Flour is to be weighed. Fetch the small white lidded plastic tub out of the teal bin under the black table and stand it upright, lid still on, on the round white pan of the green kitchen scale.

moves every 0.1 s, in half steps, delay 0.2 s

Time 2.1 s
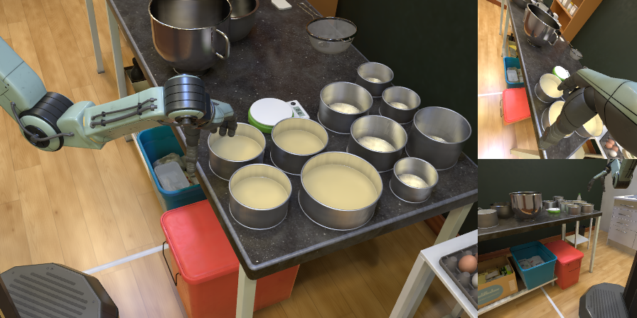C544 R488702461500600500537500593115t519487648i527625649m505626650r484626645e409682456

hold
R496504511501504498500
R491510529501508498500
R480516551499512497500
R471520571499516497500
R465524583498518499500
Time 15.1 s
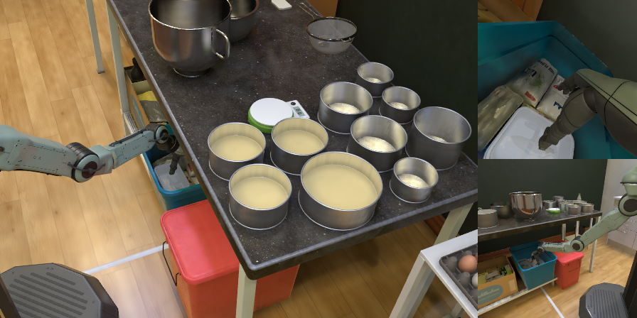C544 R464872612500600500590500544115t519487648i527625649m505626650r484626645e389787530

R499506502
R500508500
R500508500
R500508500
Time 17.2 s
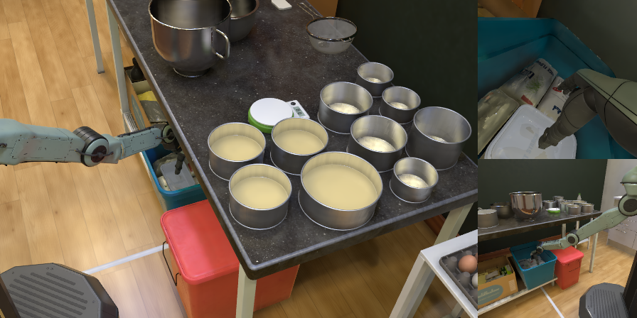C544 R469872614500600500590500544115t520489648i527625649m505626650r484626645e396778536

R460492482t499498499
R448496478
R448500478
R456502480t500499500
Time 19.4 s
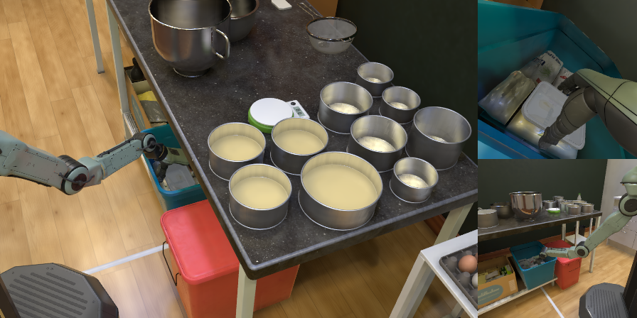C544 R454879608500600500590500543115t519487648i527625649m505626650r484626645e381795523

Rt500510501i500491500m500490500r500490500
Rt500510500i500490500m500489500r500489500
Rt500511500i500490500m500489500r500489500
Rt500511500i500490500m500489500r500489500
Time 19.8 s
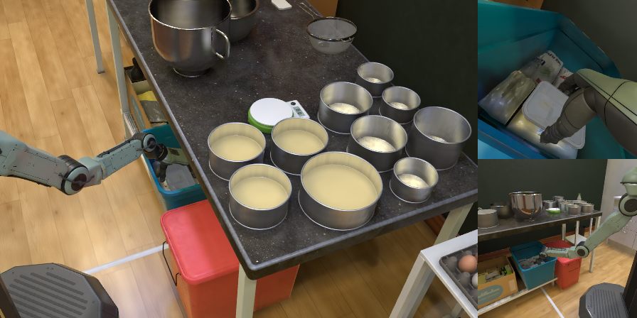C544 R454879608500600500590500543100t520497649i527615650m505616650r484616645e381795523

Rt500498500i500502500m500489500r500489500
Rt500504500i500500501m500501500r500499500
Rt499510501i500498500m500502500r500501500
Rt499517501i500494500m500502500r501500500
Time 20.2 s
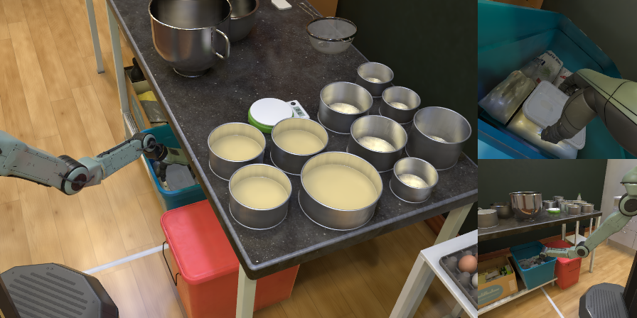C544 R454879608500600500590500543092t520498648i527611650m505605650r484605645e381795523

Rt499513501m500498500r500499500
hold
hold
R500490500
R500480500
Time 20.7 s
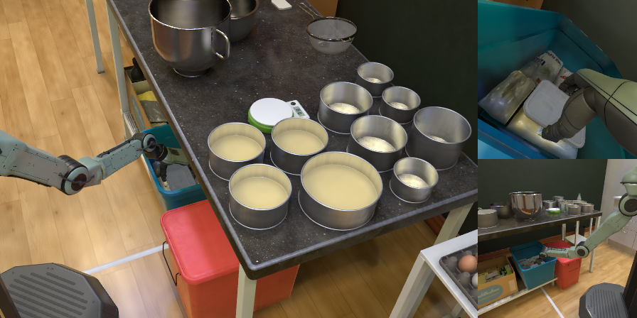C544 R454879608500600500590500543088t520503649i527610650m505609650r484608645e381795523

R500470500
R500460500
R500442500
R499426497
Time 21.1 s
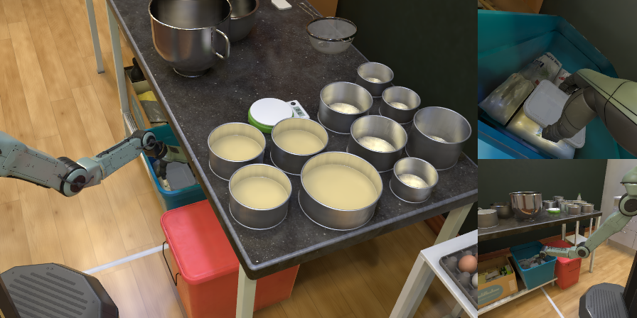C544 R454875608500600500590500543088t520503649i527610650m505609650r484609645e380796522

R499412490500502500500
R496404482
R485404473498502499500
R476408466
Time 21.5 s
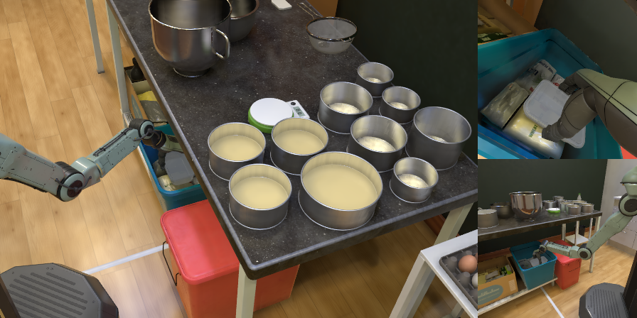C544 R453856606501600501591499542088t520503649i527610650m505609650r484609645e378799518

R466414458
R458420453500502500500
R451424449t498510501i500494501r501498500
R447426447498500499500
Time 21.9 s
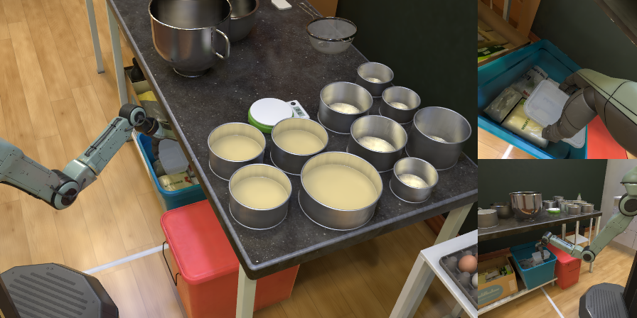C544 R448839599502600501591498541088t520503649i527610650m505609650r484609645e374802514

R446428449498498499500
R447430447498498499500
R449428448499500497500
R451424449502500497500
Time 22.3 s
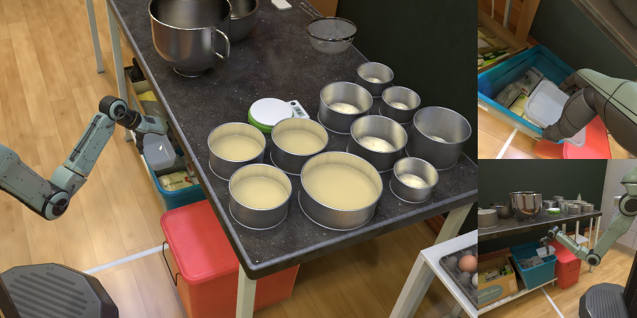C544 R436820587503600502591496541088t519502649i527610650m505609650r484609645e367806505

R452422450502498497500t501511500r500498500
R458422453500498496500
R465428460501498494500
R473438466503498495500
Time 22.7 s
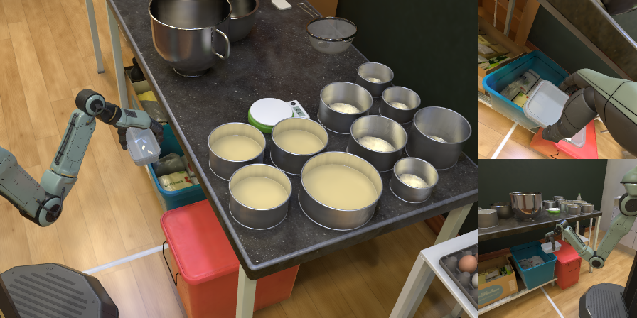C544 R426806577507600504591492542088t519502649i527610650m505609650r484609645e364808503

R481454476502500497500
R489470487501500498500
R496486495
R498496499498500499500
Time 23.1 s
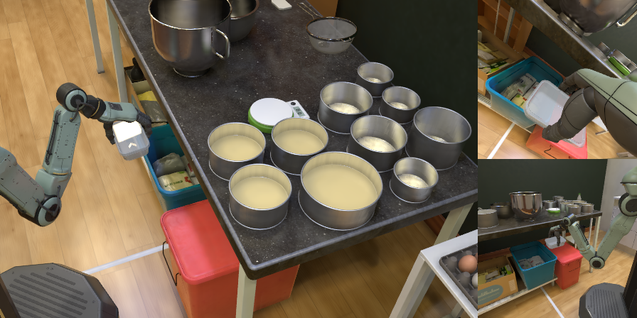C544 R420792569511599506590487542088t519503648i527610650m505609650r484609645e363808503

R500500500
hold
hold
R500490500e500490500
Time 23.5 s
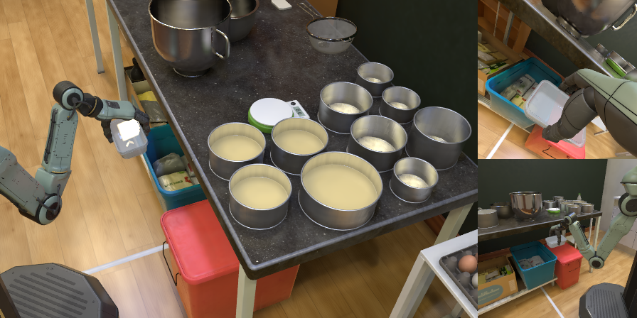C544 R419790569512599506590486542088t519503648i527610650m505609650r484609645e363807504

R500474500e500476500
R500460500e502462501
R500450500e504456505
R500446500e505454507
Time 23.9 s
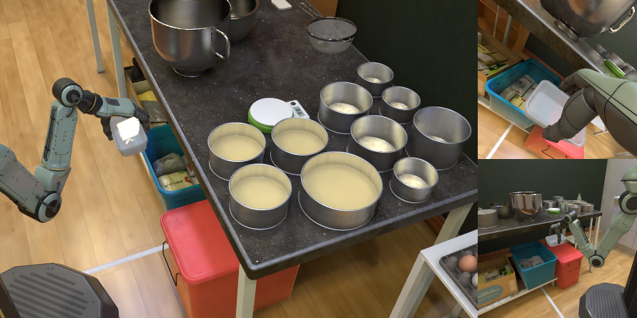C544 R419787569512599506590487542088t519503648i527610650m505609650r484609645e363805504

R500452500e503456504
R500458500e501458498
R500460500e499458497
R500462500e498460495
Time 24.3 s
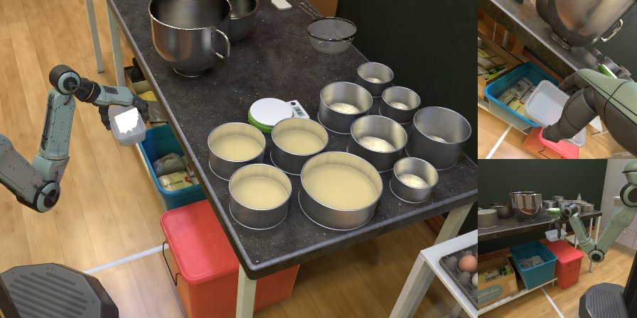C544 R419775569512599506590487542088t519503648i527610650m505609650r484609645e364792506

R500470500e495464488
Re496480491
hold
hold
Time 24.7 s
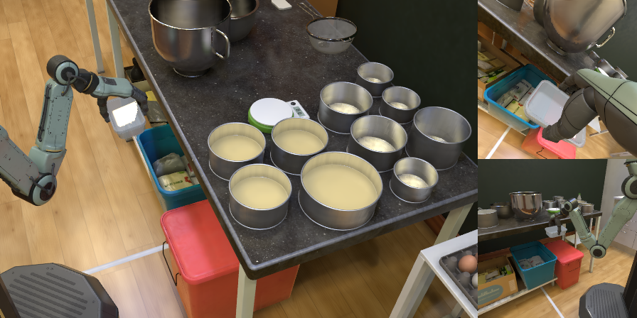C544 R419768569512599506590487542088t519503648i527610650m505609650r484609645e364786505

hold
hold
R506478497503500495500
R516458493505500491500
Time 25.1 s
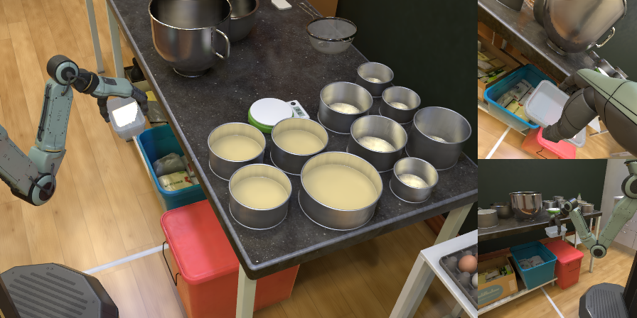C544 R419769569512599506590487542088t519503648i527610650m505609650r484609645e363785504

R529440489505502487500
R540428486504502484500
R551424483504504484500
R564426481506506485500
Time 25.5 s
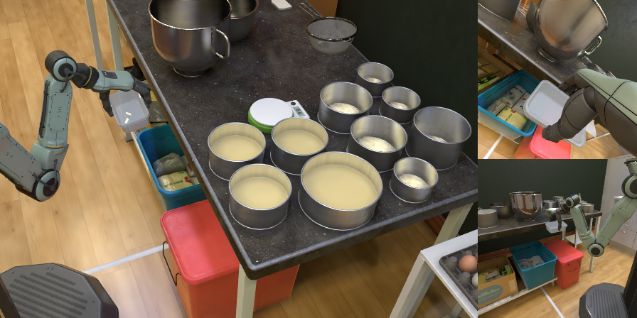C544 R426756567521597510588477541088t519503648i527610650m505609650r484609645e368783509

R577438481502506488500
R587450480499506493500
R590458479497506496500
R592460476497506496500
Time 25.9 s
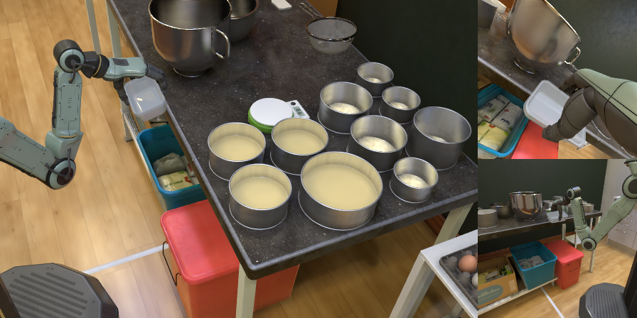C544 R442743563530595510588469537088t519503648i527610650m505609650r484609645e380777516

R591460473497506496500
R588458469
R587456468499504497500
R586454466499504497500
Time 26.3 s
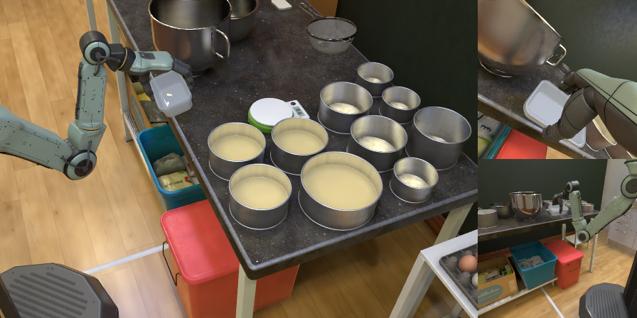C544 R460735557531595507588468534088t519503648i527610650m505609650r484609645e392771517

R585452467498502499500
R586452470497502501500
R591456478495500504500t501510501i499494500m501497499r499498500
R593464486494500510500
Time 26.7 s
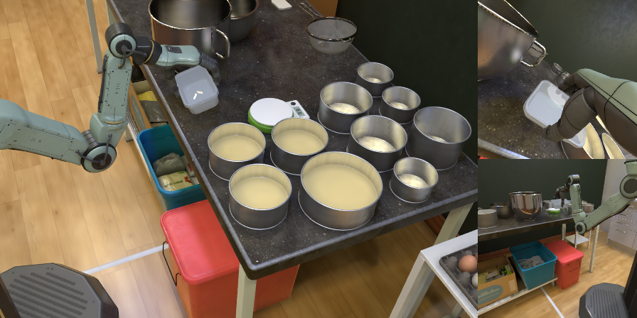C544 R479725550531595505589469533088t519503648i527610650m505609650r484609645e408761516

R589480502494498515500
R583496515494496519500
R579508524495496520500
R574520532497494517500
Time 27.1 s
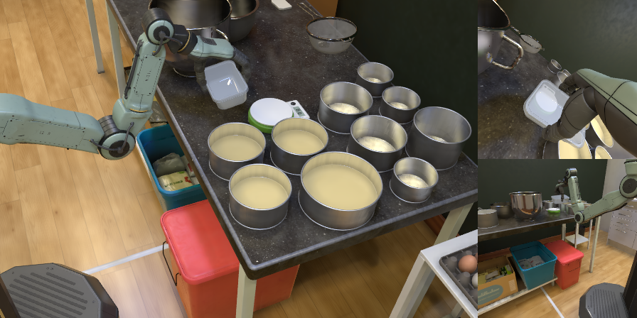C544 R499719548521598501591480535088t520503649i527610650m506608649r483608645e423746514

R570530535500494516500
R572542536502494513500
R573550534504494509500
R566552526503498506500
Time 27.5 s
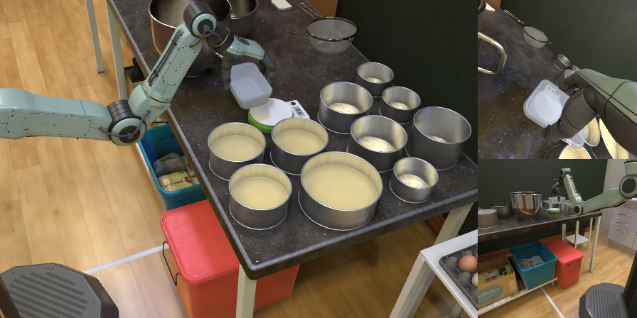C544 R517725554505600499592496540088t520503649i527610650m506608649r483608645e433730514

R557548514503500504500
R541536505500502500500
R526522499t499511501r501498500
R512510500
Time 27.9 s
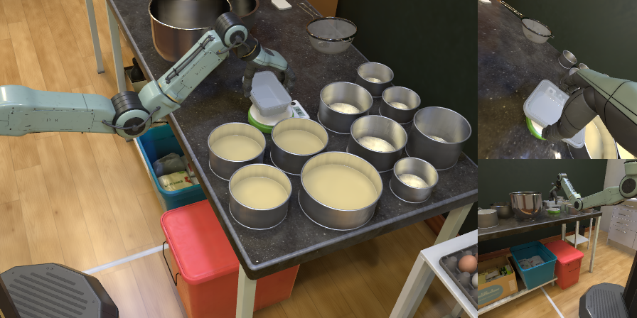C544 R528734557499600500591501541088t520503649i527610650m506608649r483608645e436725513

hold
hold
hold
R500500500
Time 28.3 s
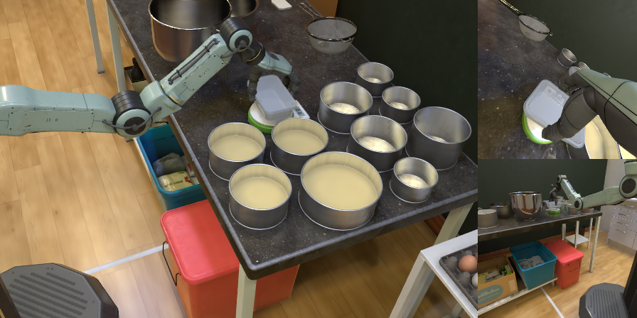C544 R531736557500600500592500540088t520502649i527610650m506609649r484609645e437724513

hold
R500504500
R502508501
R503510504
R501510503
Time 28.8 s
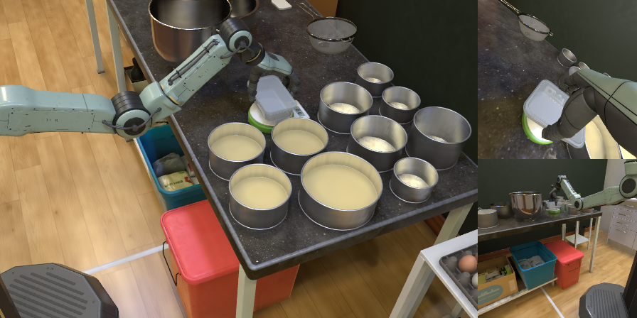C544 R531737557501600500592499540088t520502649i527610650m506609649r484609645e437724513

R502510501
R502508501
R500510500
R500510500
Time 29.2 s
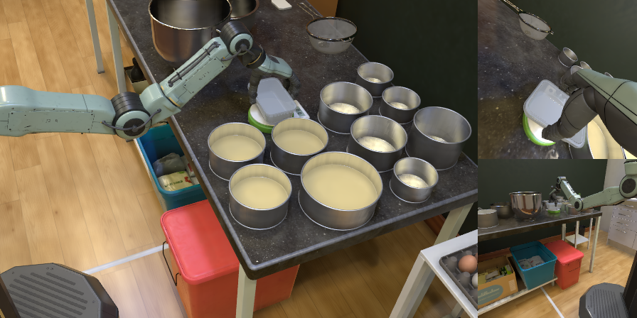C544 R532739558501600500592499540088t520502649i527610650m506609649r484609645e437725513

R500510500t498511500i501494501m500497500
R500510500
hold
hold
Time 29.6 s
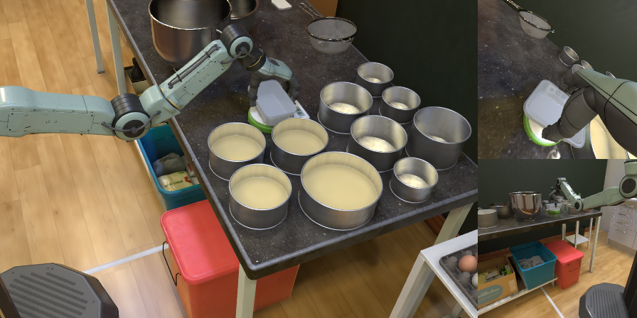C544 R532742558501600500592499540088t519503649i527610650m506609649r484609645e436726512

R500502500499500502500
hold
Rt501510501
Rt501509501i500495501
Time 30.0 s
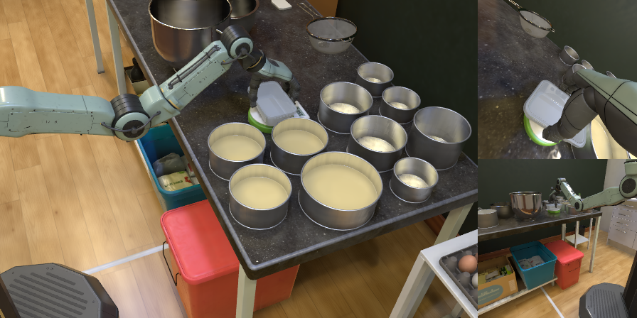C544 R532742558500600500592500540088t519503648i528610650m506609649r484609645e436726512

Rt500504500i500498500m500499500r500499500
Rt499500500i500501500m500501500r500501500
hold
Rt500499500i500501500m500501500r500501500
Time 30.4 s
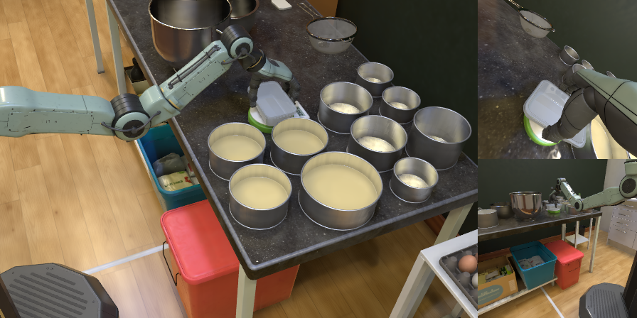C544 R532742558500600500592500540089t519502648i528610650m506609649r484609645e436726512

Ri500501500m500501500r500502500
Rt500498500i500502500m500503500r500503500
Rt500494500i500506500m500506500r500507500
Rt500491500i500508500m500509500r500509500
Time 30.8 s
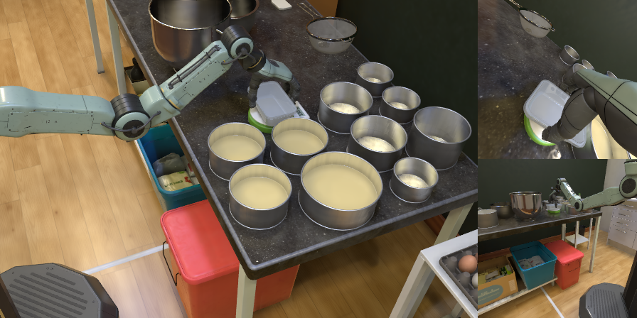C544 R532742558500600500592500540093t519500648i528612650m506611649r484611645e436726512

Rt501491500m500510501r500510500
Ri499504500m500507500
Ri499503500
R500498500m500501500
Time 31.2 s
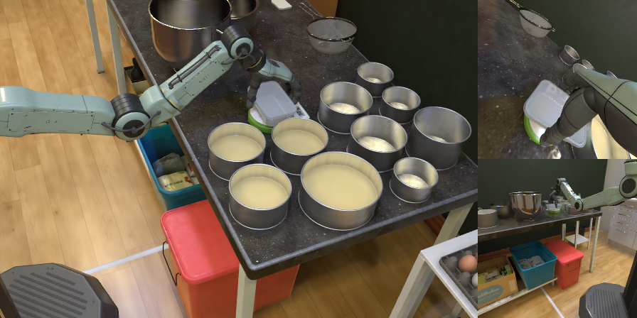C544 R532742558500600500592500540112t519490648i528620650m505621650r484621645e436726512

R498488499
R498476499
R500460500
R497448501r500501500
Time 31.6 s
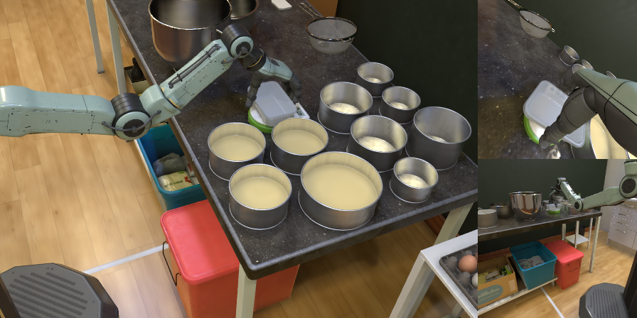C544 R531740557500600500592500540115t519489648i527623650m505623650r484623645e437725513

R490440497
R480440491m500501500
R465438485t500499500i500501500m500502500r500502500
R449438476m500501500r500501500
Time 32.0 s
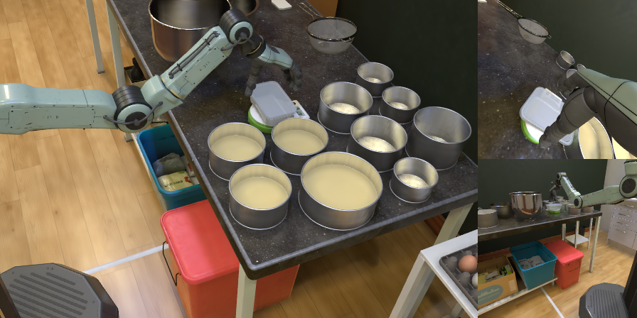C544 R530729557500600500592500540115t519489648i527623650m505623650r484624645e438720513

R447444477t500498500i500502500m500502500r500502500
R453452478t500499500m500501500r500501500
R465464485t500499500
R476478489m500501500
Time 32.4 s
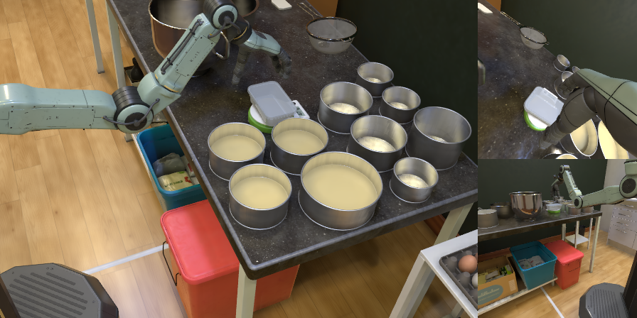C544 R519715552501600500592499540115t519487647i527624649m505625650r484626645e438721513

R487490495i500501500
hold
hold
R500500500
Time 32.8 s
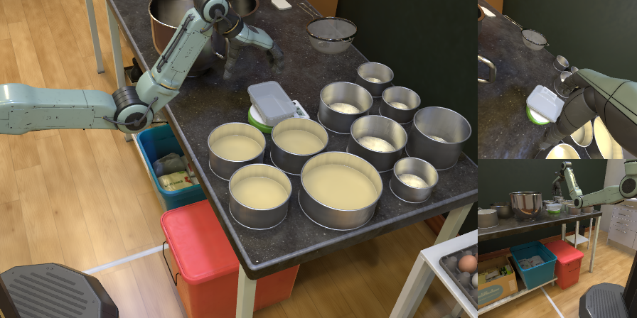C544 R515712551500600500592500540115t519487648i527626649m505626650r484626645e438720513

hold
hold
hold
hold
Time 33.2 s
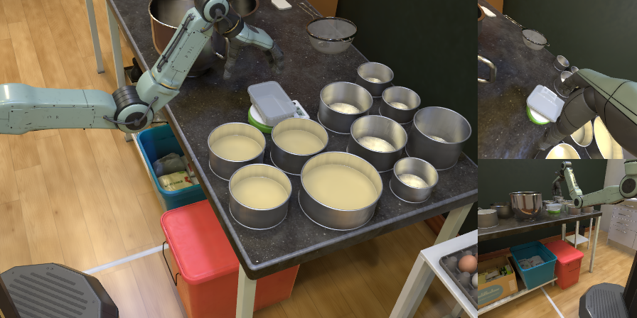C544 R515712551500600500592500540115t519487647i527626649m505626650r484626645e438720513

hold
hold
hold
hold
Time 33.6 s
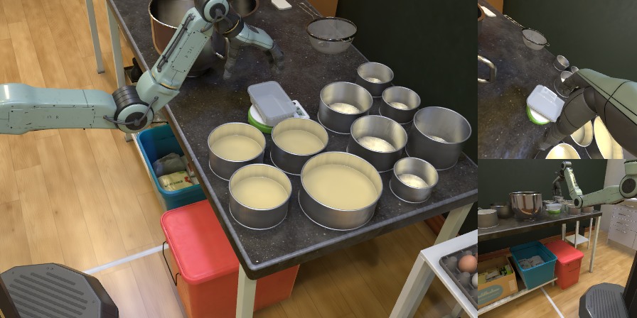C544 R515712551500600500592500540115t519487647i527626649m505626650r484626645e438720513

done
